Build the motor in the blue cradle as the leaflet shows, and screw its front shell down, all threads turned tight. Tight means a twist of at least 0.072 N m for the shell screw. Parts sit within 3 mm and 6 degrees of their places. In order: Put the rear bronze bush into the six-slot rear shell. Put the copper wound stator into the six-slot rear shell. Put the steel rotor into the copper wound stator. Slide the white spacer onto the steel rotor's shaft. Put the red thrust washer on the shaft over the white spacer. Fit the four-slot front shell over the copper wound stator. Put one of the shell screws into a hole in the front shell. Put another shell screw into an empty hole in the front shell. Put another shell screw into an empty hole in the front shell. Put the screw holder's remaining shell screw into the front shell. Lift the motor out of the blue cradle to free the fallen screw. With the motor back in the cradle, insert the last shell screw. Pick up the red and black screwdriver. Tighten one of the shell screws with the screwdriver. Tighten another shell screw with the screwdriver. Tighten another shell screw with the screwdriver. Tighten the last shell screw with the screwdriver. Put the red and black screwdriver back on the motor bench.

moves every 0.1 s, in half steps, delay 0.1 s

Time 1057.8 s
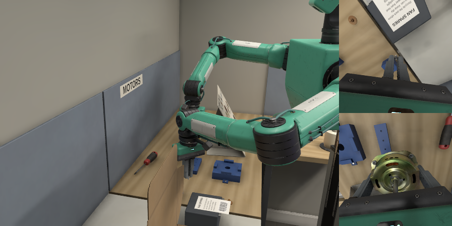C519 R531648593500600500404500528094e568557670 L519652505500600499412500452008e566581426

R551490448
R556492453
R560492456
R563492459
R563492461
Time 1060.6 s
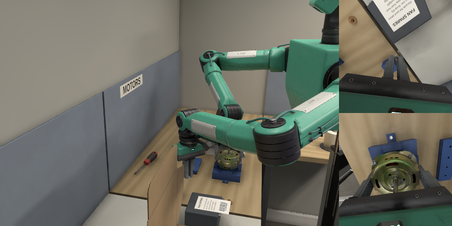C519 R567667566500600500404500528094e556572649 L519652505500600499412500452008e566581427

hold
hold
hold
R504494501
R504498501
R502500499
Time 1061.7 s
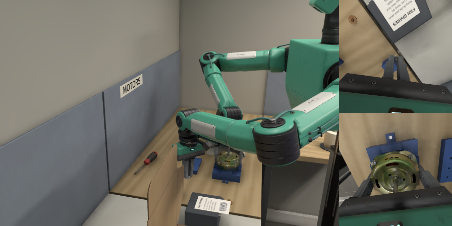C519 R567670567500600500404500528094e556574649 L518652505500600499412500452008e566581427

R502496499
R502496499
R503498501
R503498501
R503500501
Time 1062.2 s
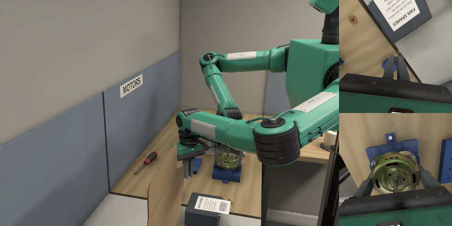C519 R567671567500600500404500528094e556575649 L519652505500600499412500452008e566581427

R503492501
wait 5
R502494499
R502496499
R502498499
R502500499
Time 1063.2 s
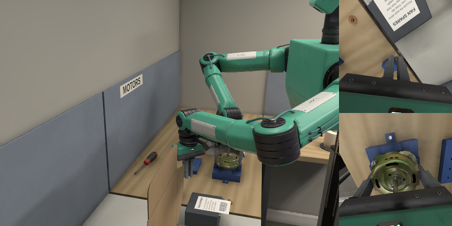C519 R567671567500600500404500528094e556575649 L519651505500600499412500452008e566581427

hold
hold
hold
R502492499
hold
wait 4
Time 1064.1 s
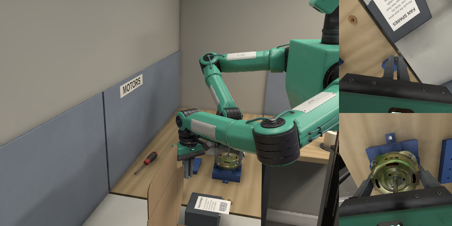C519 R567671566500600500404500528094e556575649 L518652505500600499412500452008e566581427

hold
hold
R503498501500500500514
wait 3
R503498501
R503492501
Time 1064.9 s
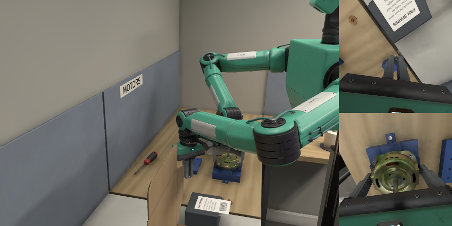C519 R567671566500600500404500528108e556575649 L519652505500600499412500452008e566581427

R503478501
R503450501
R503424501
R504406501e502438512
R499400504500500500460e505432515 Le499504503
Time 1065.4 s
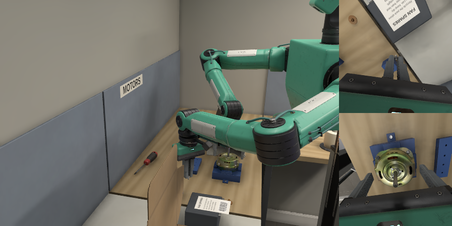C519 R567658567500600500404500528108e556565652 L519652505500600499412500452008e566581427

R484416516500500500460
R465442534502500499460
R443470553
R426490565
R420498571
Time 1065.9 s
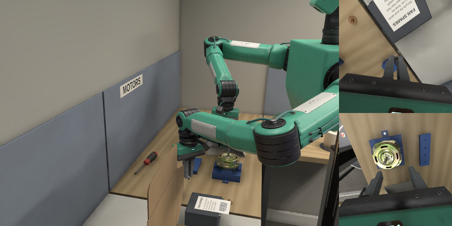C519 R559642573500600500404500528060e561555661 L519652505500600499412500452008e566582427

R420498573e533494546
R425498574e532494540
R431498574498500501485e534498540
R442500581500502500500e537502543
R452498588e535502539
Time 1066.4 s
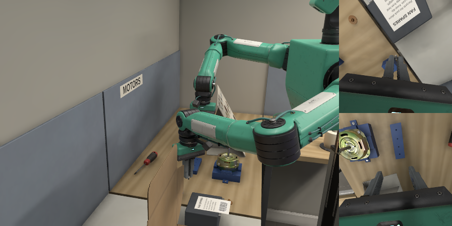C519 R538642593501600500404501528055e571554674 L519652505500600499412500452008e566582427

R467498596501504502500e543502543
R477498601501506502500
R484498603501506502500
R487498605
R488498607500504500500
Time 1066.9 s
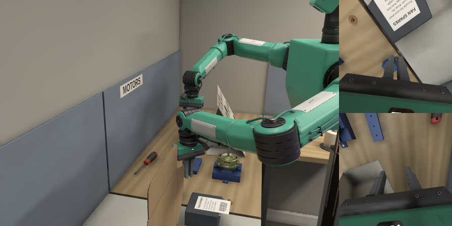C519 R529642620500600500405500532045e585555687 L519652505500600499412500452008e566581427

R488498600500506500500e545502530
R489498585e534498521
R493496563503504501500
R498498532
hold
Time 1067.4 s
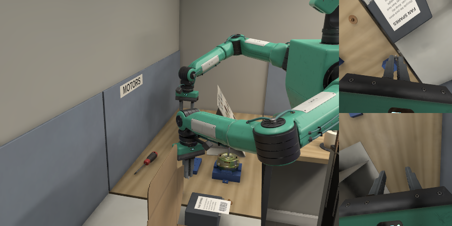C519 R525642645500600500406500535045e598556696 L519652505500600499412500452008e566582427

hold
hold
hold
hold
R503496495
hold
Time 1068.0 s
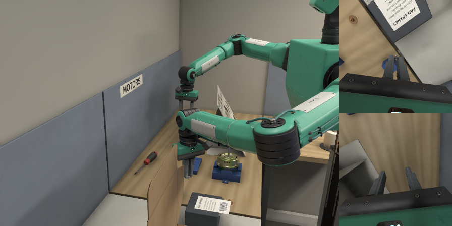C519 R525642647500600500407500536045e598556696 L519651505500600499412500452008e566582427

hold
L504496501
L510488512
L517480528
R502498499 L534488554
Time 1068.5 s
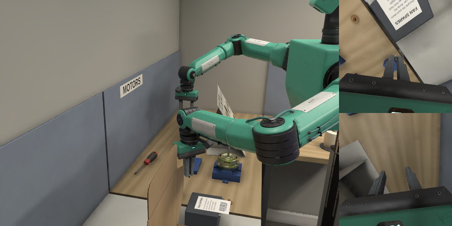C519 R525642646500600500407500536045e598556696 L520649508500600499412500452008e565581428

L547502577
L553508588
L554508590
L555510589
L553510588
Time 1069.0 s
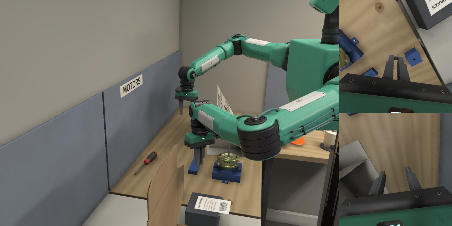C519 R525642646500600500407500536045e598556696 L532651529500600499412500452008e559585439

L553508588
L555508588e477514579
L553508588
L553508588
L555508588
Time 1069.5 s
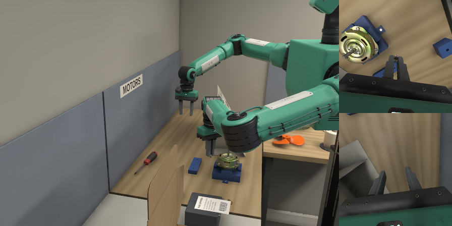C519 R525642646500600500407500536045e598556696 L546654554500600499412499452008e553589460

L553508588
L552508586
L551510581
L534516554
L515520522
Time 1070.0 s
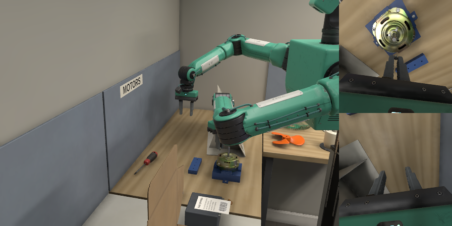C519 R525642646500600500407500536045e598556696 L560657577500600499412500452008e551595484

L505514503
L503504497
hold
hold
L500508500492500496500
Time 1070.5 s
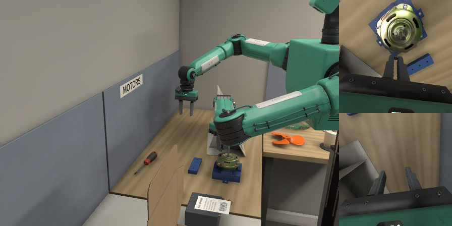C519 R525642646500600500407500536045e598556696 L561660579500600499412500452008e552597487

L501518502482500491500
L501524502480500490500
L500522500485500492500
L501518497492500496500
L503510495
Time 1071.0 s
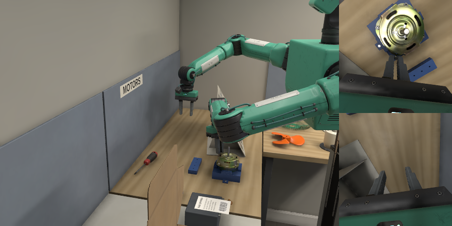C519 R525642646500600500407500536045e598556696 L560665580507599485412500452008e553598495

hold
L503500497
hold
hold
hold
hold
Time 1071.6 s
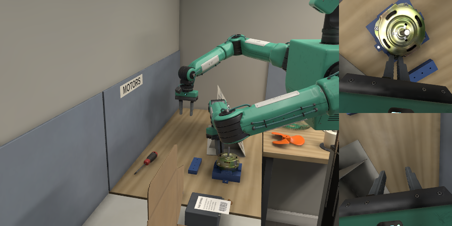C519 R525642646500600500407500536045e598556696 L561666579508599485412500452008e553598495

hold
hold
L501498497
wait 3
L503500497
L503502495
L501504496
L501504497
L503504497505500503500
L503504497510500505500
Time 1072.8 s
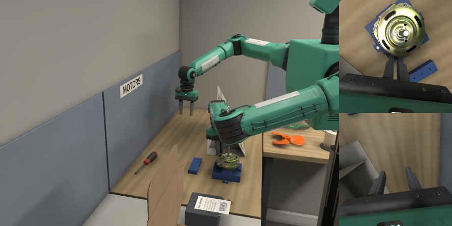C519 R525642646500600500407500536045e598556696 L560667579508599485412500452008e554599495

L501504497515500508500
L501502497516500510500
L501496497496500499500
hold
L502496499
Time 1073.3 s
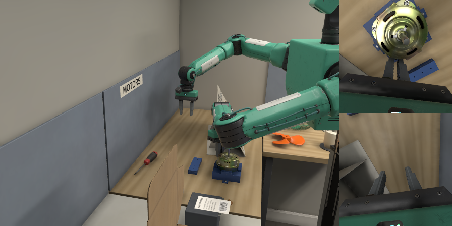C519 R525642646500600500407500536045e598556696 L561668578504600492412499452008e554600491

hold
L501496497502500499500
hold
L501498497
hold
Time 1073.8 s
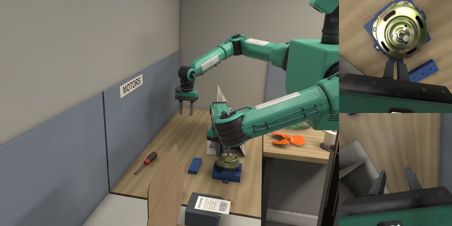C519 R525642646500600500407500536045e598556696 L561668578505599491412500452008e554600492

hold
hold
L504498499498500501506
hold
R501498496500504500493 L501494497
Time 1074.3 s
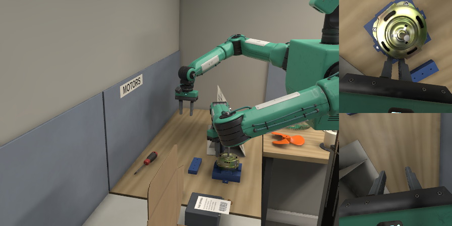C519 R525642646500600500407500536045e598556696 L561668579505599490412499452014e554600492

R495504478499526498500 L501472497502500499500
R486510456499552496500 L501444497502502499536
R475516434497580497500 L501422483500508500500
R468520418497602497500e436506455 L500412466500520500500
R468524412494610495500e431510448 L497418442502540499500
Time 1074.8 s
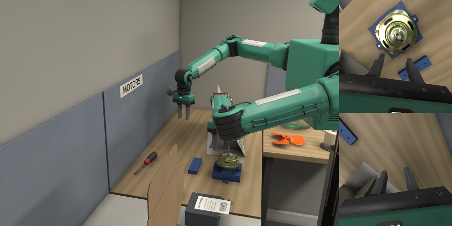C519 R521645636502600498433503574038e590557691 L561655576505599490410500456050e551594490

R465522410493612498500e438512448 L496430420500560500500
R463522415494612500500e441514447 L496436407500568500500
R456522420494612500500 L495438405499570498500
R447522424492612502500 L495440403499570498500
R442524430493612504500 L495442403499570498500
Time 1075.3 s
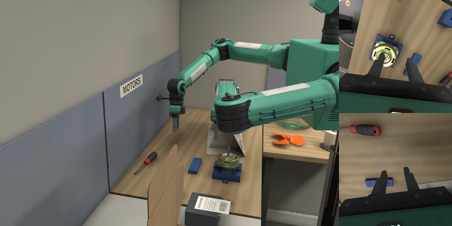C519 R509652613498600492532509594038e574560678 L559637554498599490401500513050e548579470

R435522439495610506500e447516433 L493440404499570498500
R429522443495610506500e447516426 L493438406499570498500
R426522446498612507500e446518414 L495440405499570498500
R427524448498612507500e447520406 L495440403499570498500
R432526452500606506500 L495438403501570497500
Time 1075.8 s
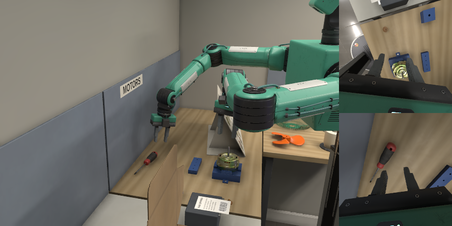C519 R487660595485599498598515509038e557565654 L556619526493600494435500576050e558563436

R444532461500594506500 L497442404499570498500
R465536475502558506500 L496440407499572498500
R487536492501522504500 L497442411499570498500
R499524503 L499458429499556498500
R502506506 L500480452497538499500
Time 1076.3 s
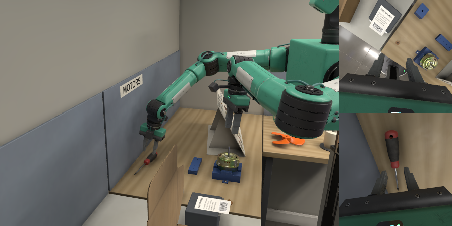C519 R479669589483598507592518464038e552572640 L555605501493600500492500600050e577557411

L499494477498520501500
L498498494
hold
hold
hold
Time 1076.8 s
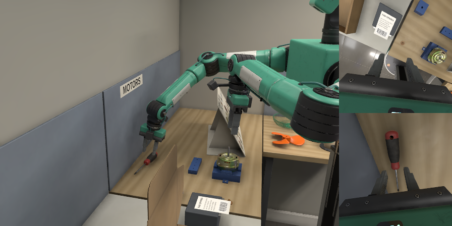C519 R479669590483598506592518465038e552572640 L554604498492600500501501600050e580558408

hold
L503498503
R503498503 L504498505
hold
hold
hold
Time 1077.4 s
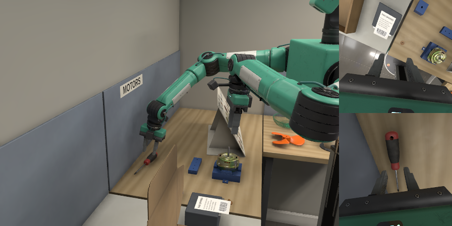C519 R479669590483598506592518465038e552572640 L554604498492600499500501600050e580558409

R498510501502504506497
R496526499503508510500
R494538500505508509500
R490538501504506507500
R492534502
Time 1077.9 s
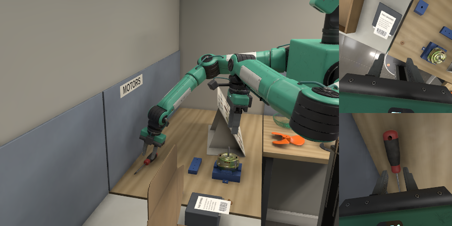C519 R477676590478597510589524461035e552575637 L554604498492600499500501600050e580558409

R497526505
R499512504
hold
hold
R502498499
R502500499
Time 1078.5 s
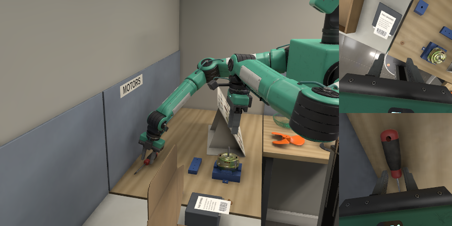C519 R476681590477597511588525460035e552579635 L554604498492600499500501600050e580558409

R501502502
R501504502
R501506502
R501504502
R501502502
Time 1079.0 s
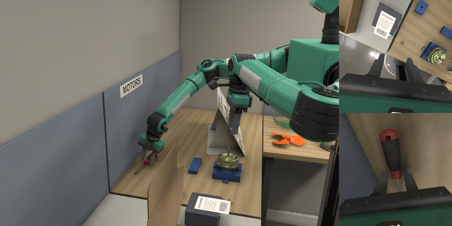C519 R476682590477597511588525460035e552581634 L554604498492600499500501600050e580558409

R503500501
hold
hold
hold
R503498501500500500465
hold
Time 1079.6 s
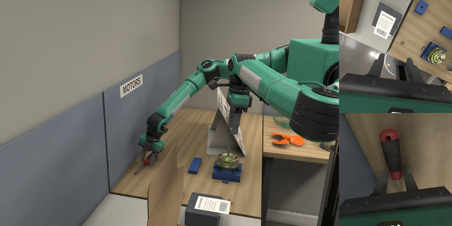C519 R476683590477597511588525460035e552581634 L554604498492600499500501600050e580558409

hold
hold
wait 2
R504470501
R508440500
R525420494
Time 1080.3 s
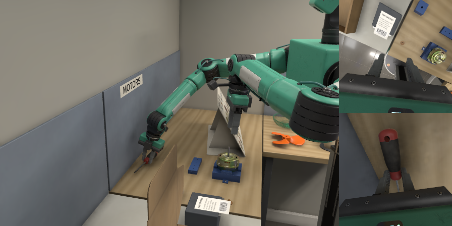C519 R476677590477597511588525460026e552577636 L554604498492600499500501600050e580558409

R551418488
R556430484e515486548
R550446484499500498500e527558552
R544456488e534590548
R551450490e540598540
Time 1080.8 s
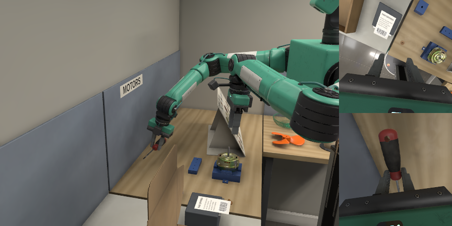C519 R487660586477597510588525460026e555575647 L555604498492600500500501600050e580558409

R568436483e542604527
R572436483504480499500e539590517
R565448486511446494500e521536514
R557460486517420493500
R553466483518408492500
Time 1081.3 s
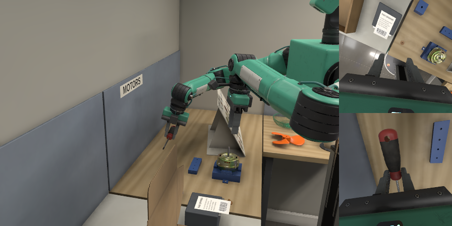C519 R504646582477597509596524487026e565595656 L555604498492600499500501600050e580558409

R552468486522404495500
R552468486523402499500
R554470485522402504500
R551470484519404509500e503460524
R551468482516404512500
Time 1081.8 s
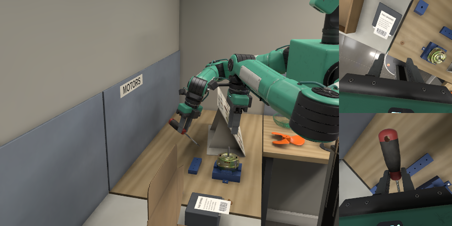C519 R518637578471595505567517572026e565586661 L554604498492600499500501600050e580558409

R551468482515404514500
R550468480512404517500
R552468479509404520500e526470542
R554468479505404522500 L504494511508500500503
R555466476500404521500 L503486529521502500500
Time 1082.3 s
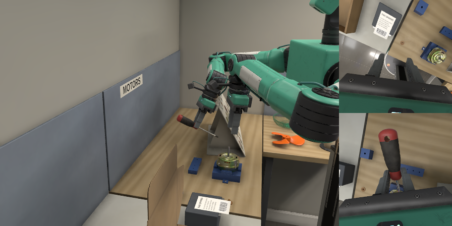C519 R531629572459590483481510598026e570577671 L554604499492600500500500600050e580558409

R557466476496406520500 L502478547535502499500
R559466475491406519500e544476547 L505470563550500499500e519516481
R557468474489406518500 L505466570556500497500
R554470472486410515500 L505464568554500500500
R551474467483420512500 L503468564554500500500
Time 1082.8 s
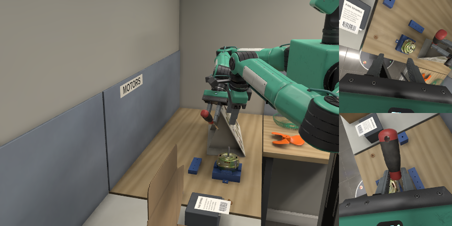C519 R546620565476581447411503545026e581571684 L555597514494592539501461592053e584562405

R545476456483432507500 L504474566556500499500
R536480447489450504500e468500470 L503486564548500500500
R521486439494474502500e455502458 L503506556527500500500
R509494449e460506458 L503518543
R506498473e478504476 L503512524
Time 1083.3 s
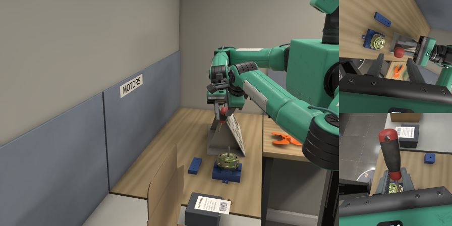C519 R555616551500574433400501500026e577571680 L555594530494571570500430571053e586571404

R505498494e493502492
Re499500498
hold
hold
hold
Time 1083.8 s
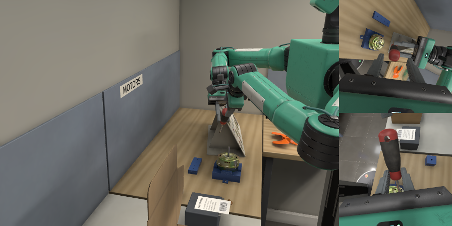C519 R556616550500574433400500501026e574571677 L556595532494571570500430571053e584572406

R500500500 L500502500
R500500500
L502498499
hold
hold
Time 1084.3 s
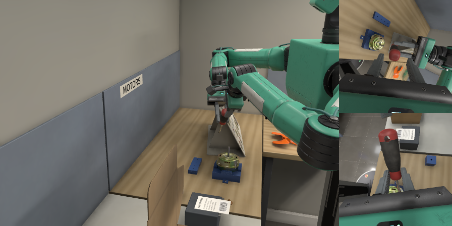C519 R555616550500574433400500501026e574572677 L555595532494571570500430571053e584572406

L502522520
L501544542
L500554554
L501554556e459528544
L502548547e466520538
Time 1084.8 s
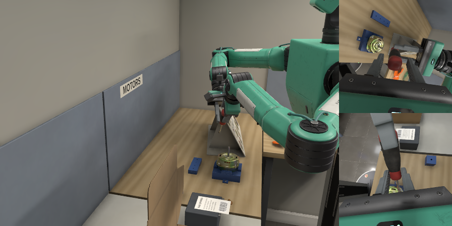C519 R555616550500574433400500501026e574572677 L555606542495571570500430571053e577578414

L505536536e475520533
L504518520
L504504505500500500500
hold
hold
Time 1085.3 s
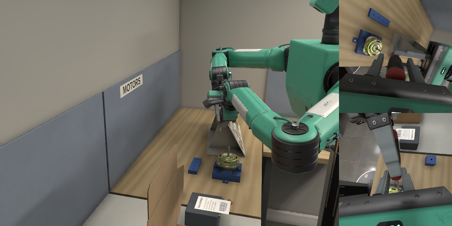C519 R555616550500574433400500501026e574572677 L555611547495571570500430571053e573581418

L502498499500500500460
L502498499500500500460
L502498499500500500460
L503498501500500500470
hold
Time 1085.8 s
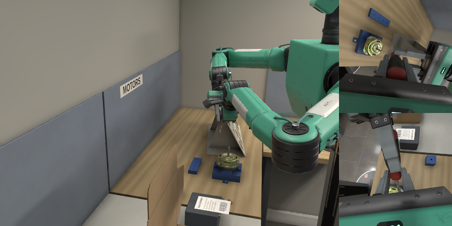C519 R555616550500574433400501501026e574572677 L555611547495571570500430571029e573581418

hold
R504500499500500500524
hold
hold
hold
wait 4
